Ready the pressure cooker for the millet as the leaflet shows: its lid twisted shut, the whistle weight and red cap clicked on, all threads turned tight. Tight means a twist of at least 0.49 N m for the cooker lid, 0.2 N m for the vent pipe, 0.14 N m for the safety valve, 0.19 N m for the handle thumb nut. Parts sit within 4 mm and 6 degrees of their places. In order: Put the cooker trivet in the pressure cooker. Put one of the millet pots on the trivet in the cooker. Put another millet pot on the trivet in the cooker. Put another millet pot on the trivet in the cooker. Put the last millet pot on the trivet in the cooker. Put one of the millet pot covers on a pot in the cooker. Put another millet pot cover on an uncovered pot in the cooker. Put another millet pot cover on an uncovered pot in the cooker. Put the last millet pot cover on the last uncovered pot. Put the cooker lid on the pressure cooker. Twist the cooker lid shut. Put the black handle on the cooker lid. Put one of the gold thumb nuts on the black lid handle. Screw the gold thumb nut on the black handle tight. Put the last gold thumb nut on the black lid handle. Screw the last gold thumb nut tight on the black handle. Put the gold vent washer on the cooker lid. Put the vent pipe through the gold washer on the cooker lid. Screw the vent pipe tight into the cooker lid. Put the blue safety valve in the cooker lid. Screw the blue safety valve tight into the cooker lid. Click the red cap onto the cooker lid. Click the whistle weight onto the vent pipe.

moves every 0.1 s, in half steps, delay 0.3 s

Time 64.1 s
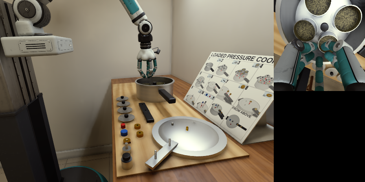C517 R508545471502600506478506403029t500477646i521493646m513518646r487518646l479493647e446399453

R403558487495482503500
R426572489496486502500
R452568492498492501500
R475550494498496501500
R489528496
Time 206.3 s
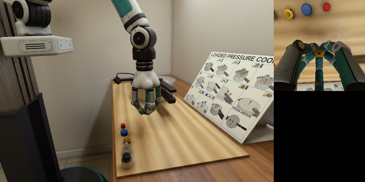C517 R508558387500600500566500575020t500482647i517495647m511514646r489514647l483495646e453413411

R535452568502414499500
R535452568500414500500
R534454566500414500500m492491494l512502493
R534460566500414500500
R534466566500414500500
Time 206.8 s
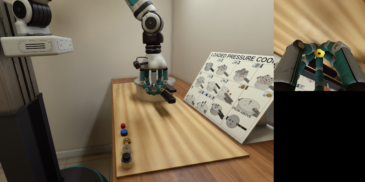C517 R517546405500600500493500600020t500482647i517495647m511514646r490514647l483495646e452406423

R534472566500416500500
R534474566502416499500
R532478562502418499500
R524482551500432500500
R517486536500452500500
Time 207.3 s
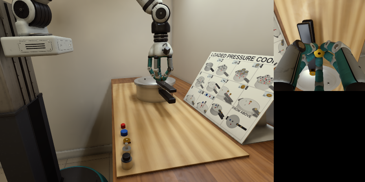C517 R527537423500600500424501565020t500482647i517495647m510514646r489514646l483494646e452405432

R510490520500474500500
R503494505502490499500m493491494l512504494
hold
hold
R499498498500500500500
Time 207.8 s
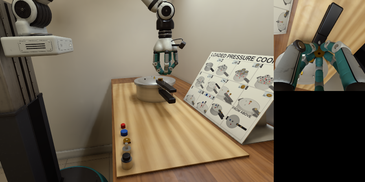C517 R531534432500600500405500531020t500482647i517495647m510514646r489514646l483494646e453406436

hold
R498502501
R497514499
R498528496
R498534496
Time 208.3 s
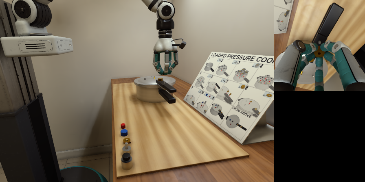C517 R532535432500600500405500531020t500482647i517495647m510514646r489514647l483495646e453406436

R499532498
R497522499
R497514499
hold
hold
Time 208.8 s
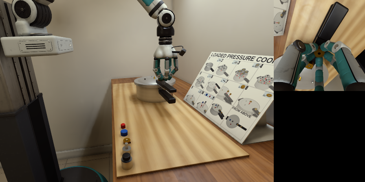C517 R532543432500600500405500531020t500482647i517495647m510514646r489514647l483495646e457410436

hold
hold
hold
R499498498
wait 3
R497504499
R497510499500508500500
R497508499500544500500
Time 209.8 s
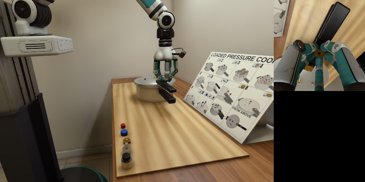C517 R532543431500600500405500531020t500482647i517495647m510514646r489514647l483495646e457411436

R499502498500582500500t500509495r509491494l512503494
R499500498500602500500
R499500498500606500500
R499500498500608500500
R499498498500608500500m491492494r507489493l512501494
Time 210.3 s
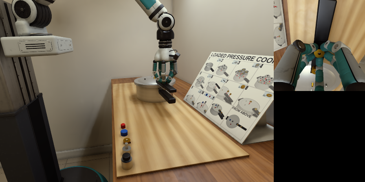C517 R532545431500600500432500573020t500482646i516495647m511514646r490515647l483495646e458412435

R497498499500608500500
R499500498500606500500
R499500498500606500500
R499498498499606498500
R499498498499608498500
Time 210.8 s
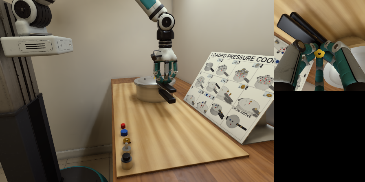C517 R532545432500600500532500595020t500482646i517495647m510515646r490514647l483495646e458412435

R499498498500608500500
R499498498500606500500
R498498496500606500500
R498498496502608499500
R499498498502608499500
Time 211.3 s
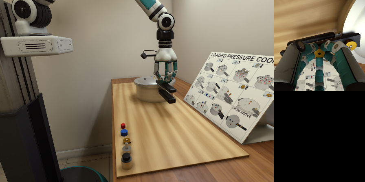C517 R532545432500600500594500535020t500482646i517495647m510515646r490514646l483495646e458412436

R499498498500606500500
R499498498500606500500
R499498498500608500500
R498498496500608500500
R496498497500606500500
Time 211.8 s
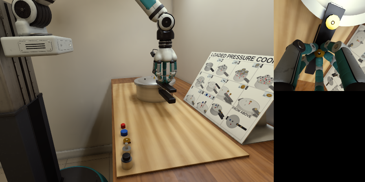C517 R532545432500600500581500442020t500482646i517494647m510514646r489514646l483494646e458412435

R497498499500606500500
R497498499500608500500
R497498499500608500500
R497498499500606500500
R499498498500606500500
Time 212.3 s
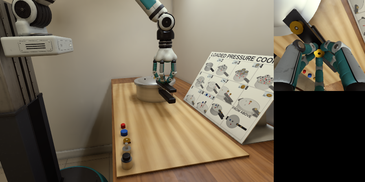C517 R532545432500600500496500400020t500482646i516494647m510514646r489514646l483494646e458412435

R499498498499606498500
R497498499499606498500
R497498499500606500500t500509496i487505493m493492494r508491494l511503494
R499498498500578500500t500504498i494502497m496496498r504495498l506501498
R499498498500532500500t500499500i500499500m499500500r499500500l500499500
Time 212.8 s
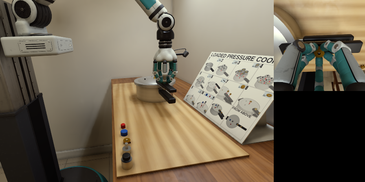C517 R532545431500600500415500447020t500482646i516495647m510514646r489514646l483494646e458412436

R497496499500492500500i501500500m500501500l500499500
R499496498500472500500t500499500i501500500m500501500r500500499l499499500
R499496498500446500500m501501499r500501499
R497496499500418500500t500499499i501499499l499500499
R497496499500400500500t500496500i504498500m503503500r499503500l496499499
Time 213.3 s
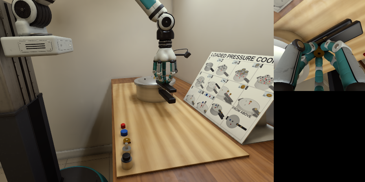C517 R532545431500600500405500470023t500480647i518494647m510516647r487515647l481493647e458412435

R497498499500396500500i503498500r498503500
R497498499500394500500i503499500m502502500
R497498499500394500500i502499500m501501500
R499498498500394500500r500501500
R499498498500396500500
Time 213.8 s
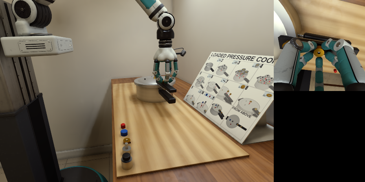C517 R532544431500600500471500404031t500476647i521493647m513519646r486518647l477492646e458411436

R497498499500396500500i501500500
R497498499500394500500
R497498499500394500500
R497500499500394500500
R497500499500394500500
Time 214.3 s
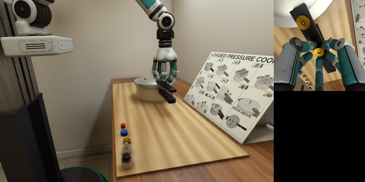C517 R532544431500600500555499416031t500476647i523492647m513519646r486519647l477492646e457411436

R499498498500394500500
R499498498500396500500
R498498501500396500500
R498498501500394500500
R497498499500394500500
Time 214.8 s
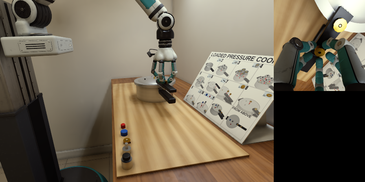C517 R532544431500600500600500498031t500476647i523492647m513519646r486519647l477492646e457411435

R497498499498394501500
R497498499498394501500
R499498498500394500500
R499498498500396500500
R497498499500396500500
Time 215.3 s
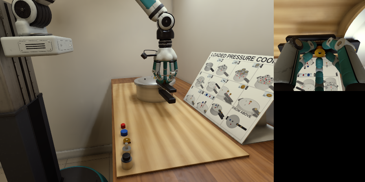C517 R532544431500600500558500582031t500476647i523492647m513519646r486519647l477492646e458411436

R498498501500394500500
R497498499500394500500
R497498499500394500500
R497498499500396500500
R499498498500396500500
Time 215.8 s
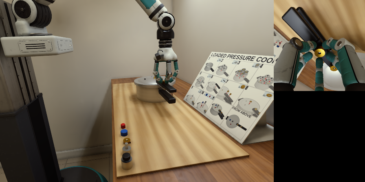C517 R532544431500600500466500594031t500476647i523492647m513519646r486519647l477492646e458411436

R499500498500412500500
R497502499500438500500i499500500
R497502499500462500500t500504500i496502500m499498500r502497500l503501500
R497500499500480500500t500505500i495502500m498497500r503496500l504502500
R497498499502490499500t500505500i495502500
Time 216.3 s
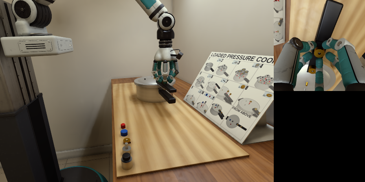C517 R532545431500600500408500539031t500476647i523492647m513519646r486519647l477492646e458412435

Rt500505500i495501499m498497500r503496500l504502500
Rt500501500m498497501r500499500l504501501
Rt500503499i497501498m499498499r503497498l503501499
Rt500506496i493503496m496495496r506493495l507502496
R499498498500528500500t500508495i490504494m495492494r508490493l510503493
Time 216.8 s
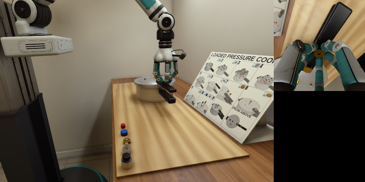C517 R532545431500600500404500529023t500481647i517494647m511516647r488516647l481494647e458412435

R499498498500570500500i490503495m495493495l509503494
R497496499500598500500t500505497i493502496m496496497r505492495l507501496
R497496499500606500500m495496497
R499496498500608500500t500507497i491504496m494494496r505490495l509501496
R499496498500608500500t500508496i490504495m493493495r506489494l510502495
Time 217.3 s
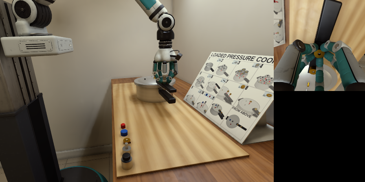C517 R531545431500600500425500566020t500482646i516494646m511514645r490516646l482495646e458412435

R499496498500608500500
R499496498500606500500l510501495
R499496498500606500500
R499496498500608500500
R499496498500608500500
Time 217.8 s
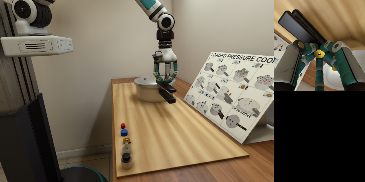C517 R531545431500600500523500597020t500483646i516495646m511514645r489515646l482495646e458412435

R501496497500608500500
R501496497500608500500
R499496498499606498500
R499496498499606498500i490504494m492494495
R500496496500608500500
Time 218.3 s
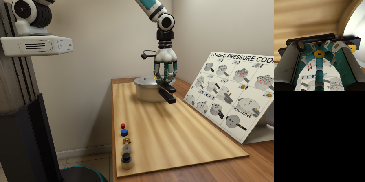C517 R531545432500600500590500543020t500482646i516495646m511514645r489515646l482495646e458412435

R500496496500608500500
R498496496500608500500
R498494496500608500500
R498494496500606500500
R498496496500606500500
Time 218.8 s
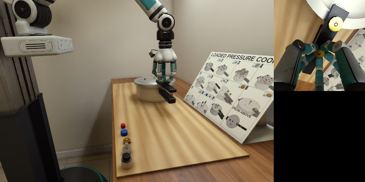C517 R532545432500600500586500449020t500482646i516495646m511514645r489515646l483494646e458412436

R498496496499608498500
R498494496499608498500
R496494497500608500500
R496496497502608499500
R496496497500606500500
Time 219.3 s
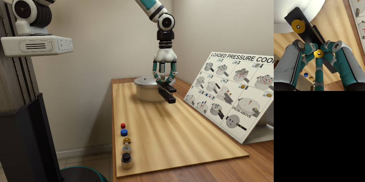C517 R532545432500600500504500400020t500482646i516495646m510514645r489515646l482494646e458412436

R496494497500606500500
R497494499500608500500
R497494499500608500500
R497494499500592500500t500505498i494503497m496496498r505493496l507501497
R497494499500550500500t500501499i498501499m499499499r501498499l502500499
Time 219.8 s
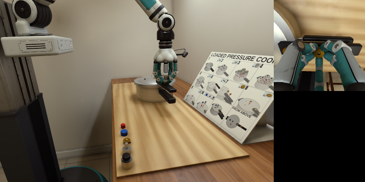C517 R532545431500600500419500441020t500482646i516495646m510514645r489515646l482494646e458412435

R497494499499506498500t500499500i501500500m500501500r500501500l499500500
R499494498499478498500m500501500
R499494498500458500500t500499500i501500500m500501500r500501500
R497498499500430500500m501501499r500500499l499500499
R497500499500406500500t500497499i503499499m502502499r498502499l497499499
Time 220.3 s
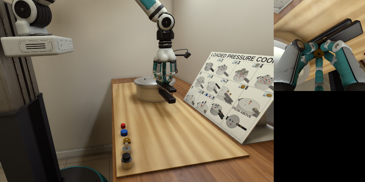C517 R532545431501600500405500468023t500480646i518495646m511516646r488516647l480493646e458411435

R497498499500396500500i502499500m502502500
R497498499500394500500t500498500i503499500l498499500
R497498499500394500500t500498501i503499501m501501501l499500501
R497500499500394500500m501501501r500501501
R497498499500396500500m501502501
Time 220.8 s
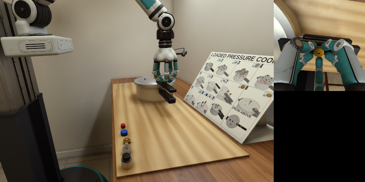C517 R532545431500600500455500411028t500478646i520494646m512517645r486518646l478493645e457411435

R497498499500396500500
R500498500500394500500
R500498500500394500500
R497498499500394500500
R497498499500394500500i501500500
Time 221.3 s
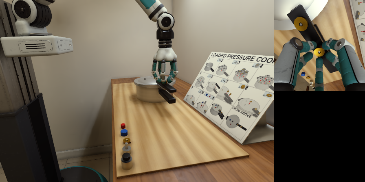C517 R532545431500600500548500412031t500476647i522493646m513519646r486519647l478493646e458411435

R497498499500396500500
R499498498500396500500
R497498499500394500500
R497498499500394500500
R497498499500394500500
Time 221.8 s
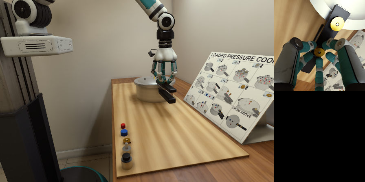C517 R532545431500600500599500490031t500476647i523493646m514519646r486519647l478493646e458412435

R499498498499394498500
R497498499499394498500
R498498501500396500500
R498498501500396500500
R499498498500394500500
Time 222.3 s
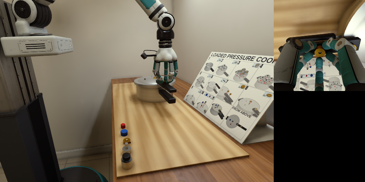C517 R532545431500600500564500577031t500476647i523493646m514519646r486519647l478493646e457411435

R499498498500394500500
R497498499500394500500
R497498499500394500500
R497498499499394498500
R497498499499396498500
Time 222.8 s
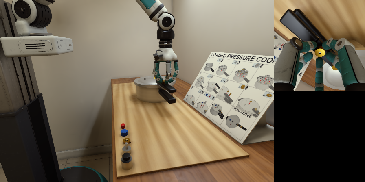C517 R532545431500600500473500596031t500476647i523493646m514519646r486519647l478493646e458412435

R497498499500404500500
R497500499500428500500
R499502498500454500500t500503500i498500500m499499500r502498500l502501500
R499502498500474500500t500505500i495501500m498497500r503496500l504501500
R497500499500486500500t500505500r503495500
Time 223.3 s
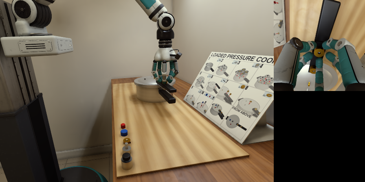C517 R532545431500600500409500542031t500476647i523493646m514519646r486519647l478493646e458412435

Rt500505500i495502500m498496500r503495499l504501500
Ri496501500m498496500r501499499l504501500
Rt500502499i498501499m500499499r503497498l501501499
Rt500505497i495502497m497496497r505493496l506502497
R497498499500512500500t500507496i493502495m496494496r507491495l508503495
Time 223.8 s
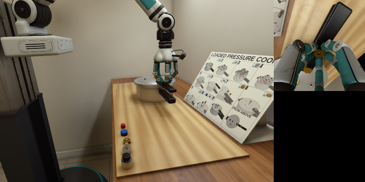C517 R532545431500600500404500529022t500481647i517494647m511515647r488516647l481494647e458412435

R499498498500552500500i493502496m496495497
R499496498500588500500t500506497
R499496498500604500500m495496497r505491495
R499496498499608498500t500507497i492504496m494494496r506489494l510502496
R499496498499608498500t500508496i490504495m493493495r507488493l511502495
R499496498500608500500
